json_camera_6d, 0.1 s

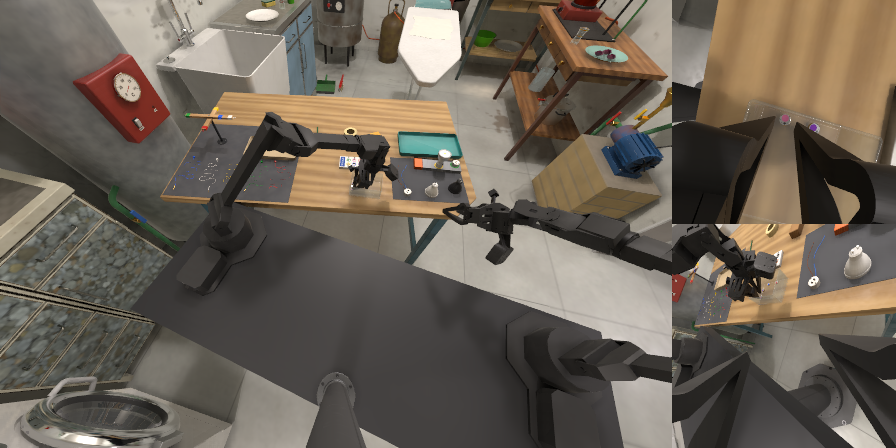R 324 -33 618, -53 -13 84, 85 -3 53, 66. L 74 -147 866, -33 49 81, 13 -83 55, 19. Camera 691, 0 -52 -85
{"right": {"position": [0.324, -0.033, 0.618], "rotation": [0.038, -0.991, -0.126, 0.847, -0.035, 0.530], "gripper": 0.066}, "left": {"position": [0.074, -0.147, 0.866], "rotation": [-0.935, -0.284, -0.212, 0.126, -0.826, 0.550], "gripper": 0.019}}

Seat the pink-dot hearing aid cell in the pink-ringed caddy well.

{"right": {"position": [0.324, -0.033, 0.618], "rotation": [0.038, -0.991, -0.127, 0.847, -0.035, 0.530], "gripper": 0.066}, "left": {"position": [0.073, -0.146, 0.870], "rotation": [-0.936, -0.280, -0.215, 0.121, -0.825, 0.552], "gripper": 0.020}}
